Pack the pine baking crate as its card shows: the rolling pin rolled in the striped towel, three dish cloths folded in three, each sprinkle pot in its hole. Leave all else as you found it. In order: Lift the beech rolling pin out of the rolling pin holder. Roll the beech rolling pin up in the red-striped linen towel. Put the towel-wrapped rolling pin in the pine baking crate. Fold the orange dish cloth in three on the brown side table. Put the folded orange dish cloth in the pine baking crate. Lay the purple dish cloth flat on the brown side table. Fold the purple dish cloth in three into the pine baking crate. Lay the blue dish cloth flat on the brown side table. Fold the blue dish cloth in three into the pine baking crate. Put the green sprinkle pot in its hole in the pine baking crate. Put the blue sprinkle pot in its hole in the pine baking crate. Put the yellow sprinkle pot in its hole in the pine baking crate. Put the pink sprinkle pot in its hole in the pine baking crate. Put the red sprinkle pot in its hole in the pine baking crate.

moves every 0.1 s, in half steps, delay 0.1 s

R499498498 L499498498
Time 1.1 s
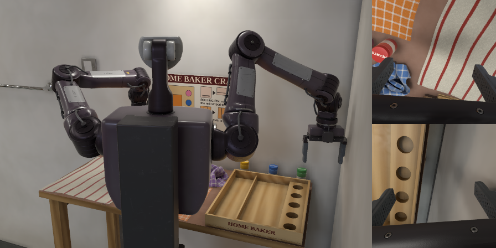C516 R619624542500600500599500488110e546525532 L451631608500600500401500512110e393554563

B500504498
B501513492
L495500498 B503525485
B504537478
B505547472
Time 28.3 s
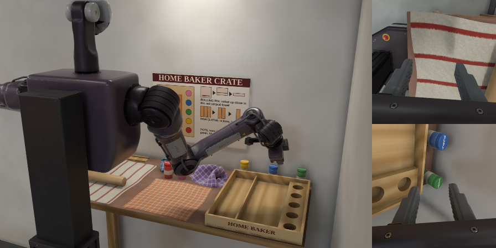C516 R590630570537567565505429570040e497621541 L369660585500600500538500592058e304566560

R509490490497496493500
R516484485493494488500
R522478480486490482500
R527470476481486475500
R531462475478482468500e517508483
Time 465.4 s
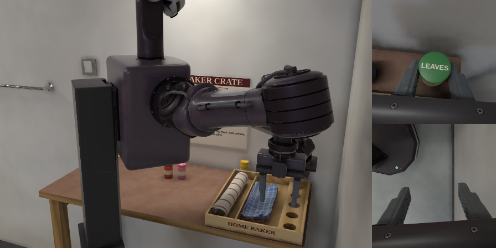C516 R557613450499600500593501464065e540533380 L620660596522577561594501466037e529577554

hold
hold
hold
L494490500e498502512
L494484500e496502521
L490472502e494496535
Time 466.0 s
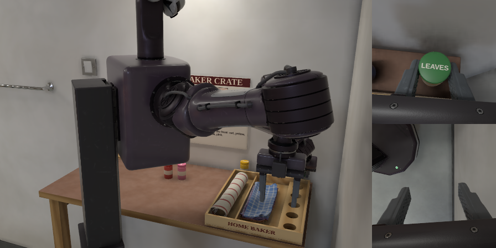C516 R557613450499600500593501464065e540533380 L620660596522577560594500466037e529577555

R496498501 L487460501500502500500e494492543
L487448499e492488551
L483442496498504501500e490486549
L483450494498508501500e489486543
L483462490500510500500
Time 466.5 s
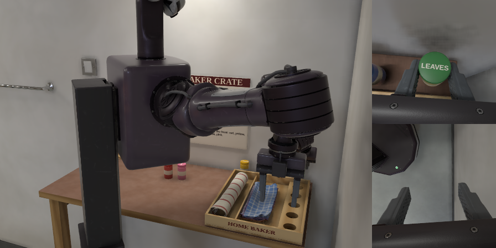C516 R557613450499600500593501464065e540533380 L619649595523577560593500463037e527575569

L482474477500514500500
L480482465500520500500
L474488457500522500500
L474490450500522500500
L474492446500522500500
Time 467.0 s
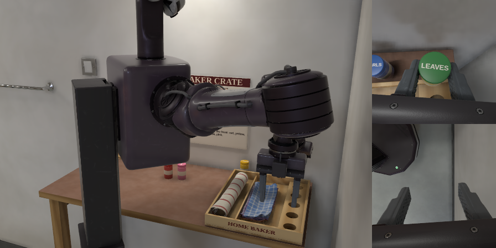C516 R557613450499600500593501464065e540533380 L614642588533576555586500449037e521575581

L475494443498522501500
L478496446498522501500
L482498449500522500500
L480502450500524500500
L480502450500524500500
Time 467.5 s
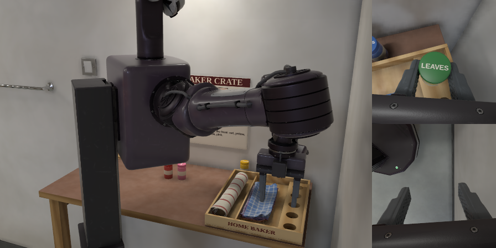C516 R557613450499600500593501464065e540533380 L608641572544577547573500432037e517577587

L482504449500522500500
L481504447500522500500
L481506447500524500500
L482506449500522500500
L483506453500522500500
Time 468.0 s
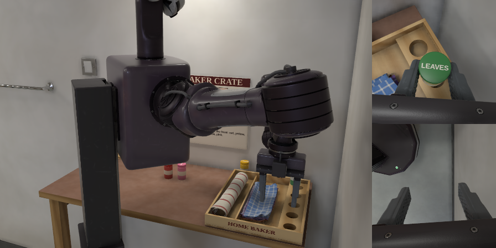C516 R557613450499600500593501464065e540533380 L603643558554576536555500417037e514578589

L483508453498522501500
L484514455498518501500
L485518457500514500500
L487522462500512500500
L489522468499510498500
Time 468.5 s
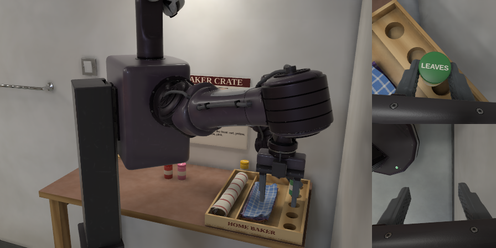C516 R557613450499600500593501464065e540533380 L599646544559577525539500408037e514579590

L491516478499508498500
L493508488
L497502497500502500500
hold
hold
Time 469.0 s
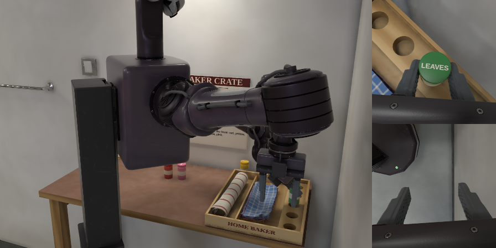C516 R557613450499600500593501464065e540533380 L598651539560577522534500406037e514580589

hold
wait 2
L494498502
L495498504
hold
hold
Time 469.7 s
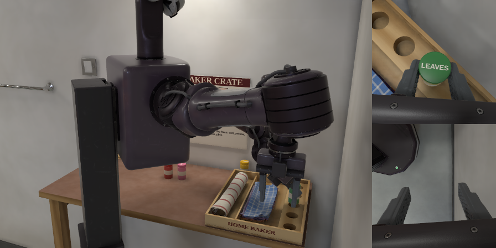C516 R557613450499600500593501464065e540533380 L598651539561577522534500406037e514579589

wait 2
L498498501
L500500500
L504504499
L502506499
L500506500
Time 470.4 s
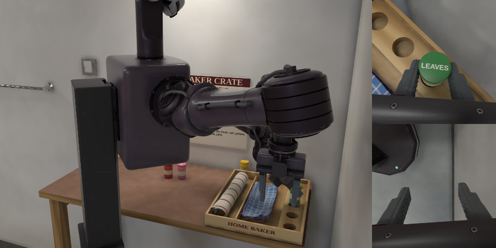C516 R557613450499600500593501464065e540533380 L599652539560577522534500406037e514579589

L498506501
L496506501
L496508501
L496508501
L497508499
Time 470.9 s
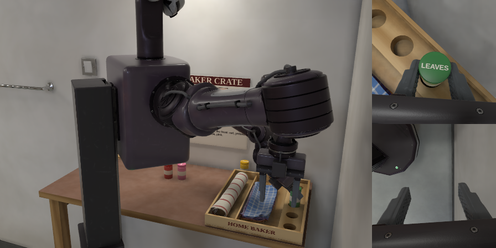C516 R557613450499600500593501464065e540533380 L599654539560577522534500406037e514580588

L497508499
L498508501
L496506501
L496506501
L498508501
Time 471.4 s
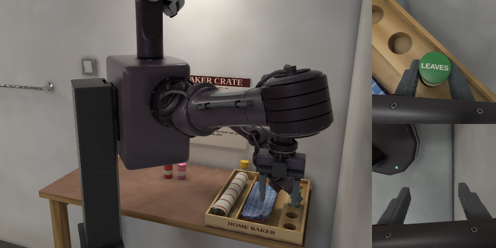C516 R557613450499600500593501464065e540533380 L599657539561577522534500406037e514580588

L498506501
L496504501
hold
hold
hold
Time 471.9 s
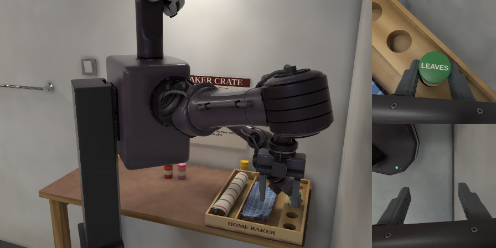C516 R557613450499600500593501464065e540533380 L599658539560577522534500406037e514581587

L498498501500500500519
hold
hold
hold
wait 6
L494494500
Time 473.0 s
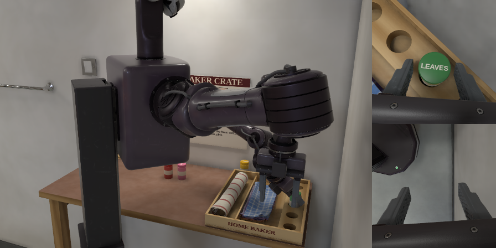C516 R557613450499600500593501464065e540533380 L599658539560577522534500406056e514581587

L488486498
L481476495
L474468493
L470456489
L467450487
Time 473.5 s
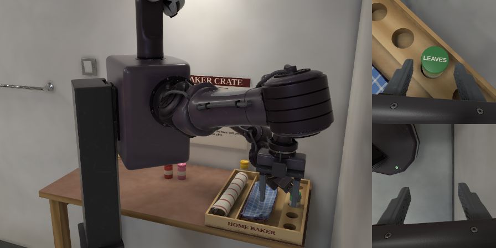C516 R557613450499600500593501464065e540533380 L594652538560577522533500406056e513581589

L470458495500496500500
L474468506500490500500
L480478525500482500500
L487484542500476500500
L490490556500474500500
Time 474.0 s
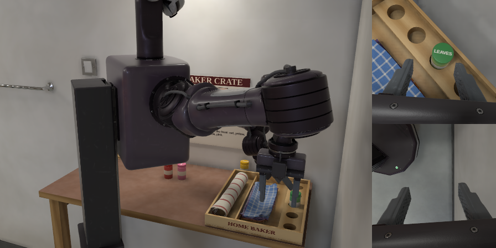C516 R557613450499600500593501464065e540533380 L588643540558577527542500409056e511585589

L495490567500474500500
L497492572500474500500e504478511
L497494574500474500500e521440515
L499494574502472499500e525430520
L499494572500474500500e517442510
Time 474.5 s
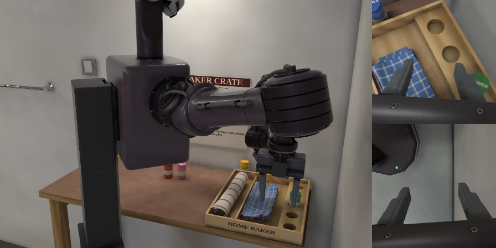C516 R557613450499600500593501464065e540533380 L588641559550577541564499423056e511580591

L496498566501476502500e510460509
L496502564500476500500e505472507
L495504562500476500500e506474504
L496506564500476500500e508468503
L497510564500476500500e511466500
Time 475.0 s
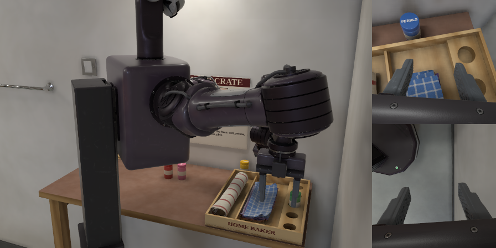C516 R557613450499600500593501464065e540533380 L588642577539577551580500440056e514569594

L499512561500478500500e511472496
L499514556500478500500e510488492
L500516554500476500500
L504520548500480500500
L506524541500484500500
